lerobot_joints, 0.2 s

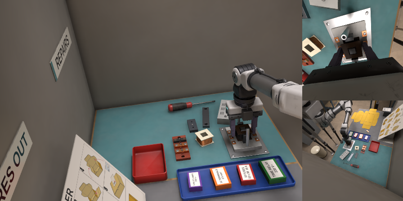R joints -55 104 93 136 -97 -77 -171, 565 -79 45, 1 -1 -100, -100 0 -1, 60. Torso joints 625. Base. Camera 846 821 785, 2 -85 -53, -99 6 -13
{"j1.pos": -54.6, "j2.pos": 104.5, "j3.pos": 93.3, "j4.pos": 136.4, "j5.pos": -97.5, "j6.pos": -76.8, "j7.pos": -170.6, "grip.pos": 55, "t1.pos": 624.6, "forward.pos": 0.0, "left.pos": 0.0, "turn_left.pos": 0.0}

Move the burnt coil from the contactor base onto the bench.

{"j1.pos": -54.6, "j2.pos": 104.5, "j3.pos": 93.3, "j4.pos": 136.4, "j5.pos": -97.5, "j6.pos": -76.8, "j7.pos": -170.6, "grip.pos": 41, "t1.pos": 624.7, "forward.pos": -0.1, "left.pos": -0.1, "turn_left.pos": 0.0}
